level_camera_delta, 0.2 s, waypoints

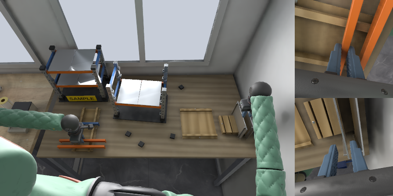R 510 917 546, 9 100 0, 100 -9 -1, 24. L -419 1066 478, 0 100 0, -1 0 -100, 11. Base. Camera 1107, -2 81 59, 100 3 0

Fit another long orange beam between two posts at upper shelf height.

R500500500500500500500 L501493500500500500489 B500500500
